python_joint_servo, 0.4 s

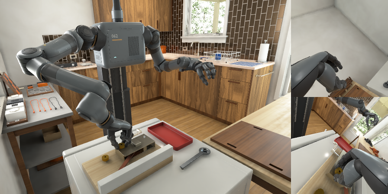R joints 36 69 -52 97 111 -63 -79, 494 -259 78, 2 0 -100, -14 99 0, 17, tips 17 30 123, 25 63 124, 6 64 124, -14 43 56. L joints -25 34 1 137 50 -19 -15, 508 249 253, 70 -30 -65, -60 25 -76, 36, tips 17 -21 124, 26 -73 125, 6 -73 124, -13 -40 67. Torso joints 782. Camera 1047 -506 482, -78 53 -33, 57 82 -4
right.servo_j([0.629, 1.208, -0.908, 1.693, 1.934, -1.098, -1.384])
right.gripper.move(0.017)
right.move_thumb(0.017, 0.030, 0.123)
right.move_index(0.025, 0.063, 0.124)
right.move_middle(0.006, 0.064, 0.124)
right.move_ring(-0.014, 0.043, 0.056)
left.servo_j([-0.439, 0.597, 0.010, 2.383, 0.876, -0.335, -0.270])
left.gripper.move(0.036)
left.move_thumb(0.017, -0.021, 0.124)
left.move_index(0.026, -0.073, 0.125)
left.move_middle(0.006, -0.073, 0.124)
left.move_ring(-0.013, -0.040, 0.067)
torso.move(0.782)

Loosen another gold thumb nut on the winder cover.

right.servo_j([0.829, 0.972, -1.016, 1.450, 1.844, -1.618, -2.022])
right.gripper.move(0.002)
right.move_thumb(0.018, 0.053, 0.115)
right.move_index(0.024, 0.050, 0.120)
right.move_middle(0.006, 0.052, 0.119)
right.move_ring(-0.013, 0.043, 0.056)
left.servo_j([-0.438, 0.600, 0.009, 2.379, 0.879, -0.333, -0.271])
left.move_middle(0.006, -0.074, 0.124)
